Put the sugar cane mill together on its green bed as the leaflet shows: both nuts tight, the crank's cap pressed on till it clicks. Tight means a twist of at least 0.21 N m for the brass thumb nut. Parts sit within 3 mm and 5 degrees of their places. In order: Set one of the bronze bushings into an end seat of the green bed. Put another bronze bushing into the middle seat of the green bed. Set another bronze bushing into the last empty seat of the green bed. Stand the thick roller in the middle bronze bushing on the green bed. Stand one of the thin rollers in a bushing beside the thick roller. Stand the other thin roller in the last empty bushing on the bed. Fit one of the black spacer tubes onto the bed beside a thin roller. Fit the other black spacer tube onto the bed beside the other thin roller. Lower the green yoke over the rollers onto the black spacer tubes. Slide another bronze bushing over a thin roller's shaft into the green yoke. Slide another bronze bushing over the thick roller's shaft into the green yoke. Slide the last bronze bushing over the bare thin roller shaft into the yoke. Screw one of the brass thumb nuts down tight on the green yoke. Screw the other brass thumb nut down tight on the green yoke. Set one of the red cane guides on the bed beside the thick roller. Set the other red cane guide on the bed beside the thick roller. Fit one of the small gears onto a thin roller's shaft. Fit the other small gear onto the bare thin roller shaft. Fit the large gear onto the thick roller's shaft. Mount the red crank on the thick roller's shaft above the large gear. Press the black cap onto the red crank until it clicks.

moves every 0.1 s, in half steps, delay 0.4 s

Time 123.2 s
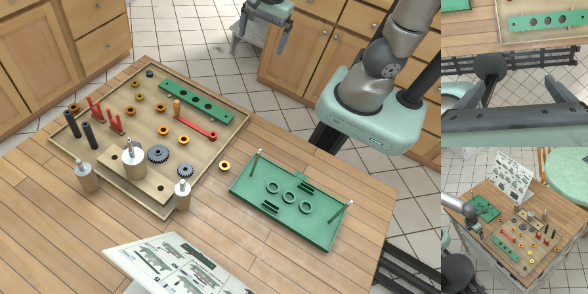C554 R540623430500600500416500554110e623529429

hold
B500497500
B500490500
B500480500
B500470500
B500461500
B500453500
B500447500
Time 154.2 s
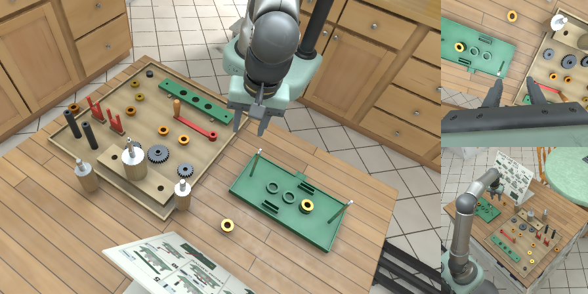C554 R527628351500600501401500511044e534541436

R490584429498494500500
R489580434498494500500
R491574441498494500500
R494564458498496502500
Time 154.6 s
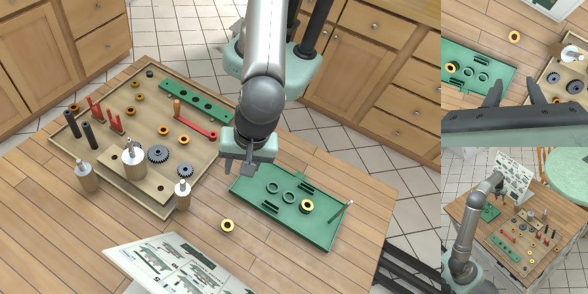C554 R525646335500600501400500505044e530554419

R497548477
R500524492
hold
R500500500
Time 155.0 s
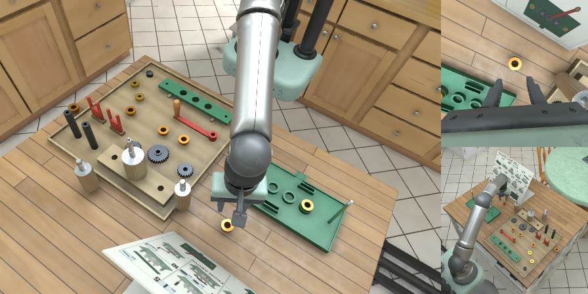C554 R523664321500600501400500500044e528572404

hold
R500504500
R498518500
R498534500
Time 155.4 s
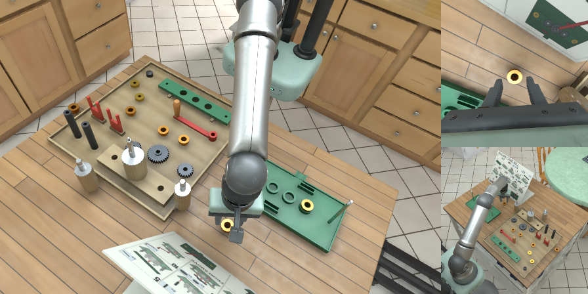C554 R523670318500600501400500500044e528577401

R498534500
R500524500
R500512500
hold
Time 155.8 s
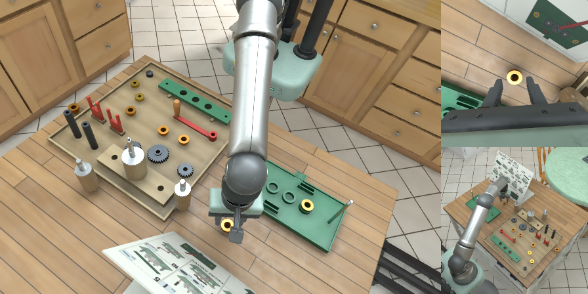C554 R523671318500600500400500500044e528578401

hold
R500500500500500498460
R500500500500500498460
R500500500500500500465
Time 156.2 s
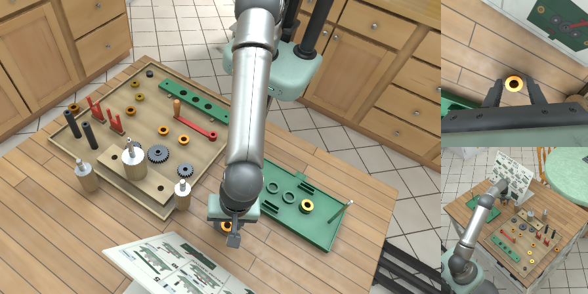C554 R522677318500600500400500500044e527580400

hold
hold
hold
R507472504
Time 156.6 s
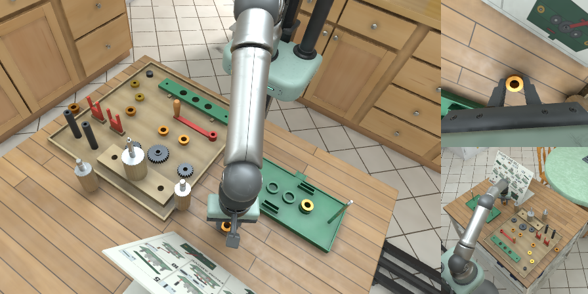C554 R522677318500600500400500500030e527580400

R520444510
R546436524
R569446534
R583468541
R591488547
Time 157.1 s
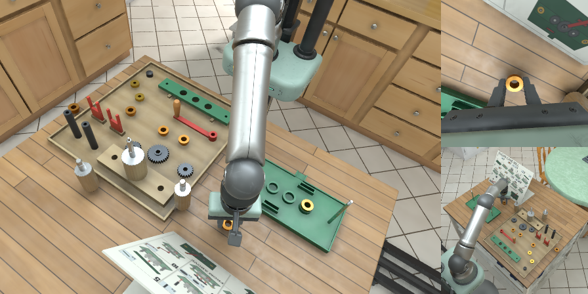C554 R523673318500600500400500500030e527579400

R594500548
R592500547
R587504544
R578512540
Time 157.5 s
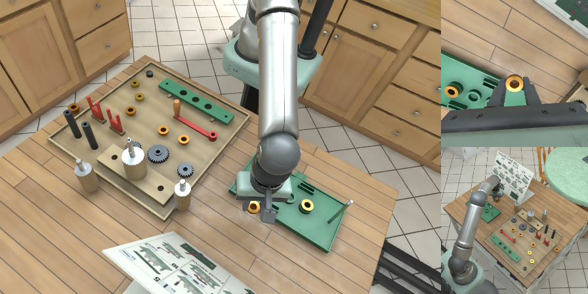C554 R539664326500600500400500500030e534567407

R552524527
R524530513
R507522504
hold
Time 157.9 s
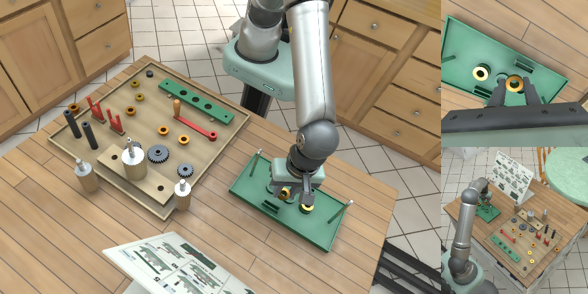C554 R559665336500600500400500500030e543559412

hold
hold
hold
R500502498500500502500
